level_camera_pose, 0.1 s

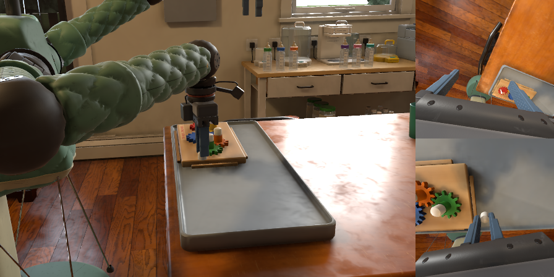R -21 339 937, 0 100 0, 28 0 -96, 19. L 147 53 1487, 0 100 0, 26 0 -96, 110. Camera 420, -1 32 95, 100 3 0
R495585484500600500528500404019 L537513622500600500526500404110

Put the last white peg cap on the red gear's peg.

R495577493500600500538500407000
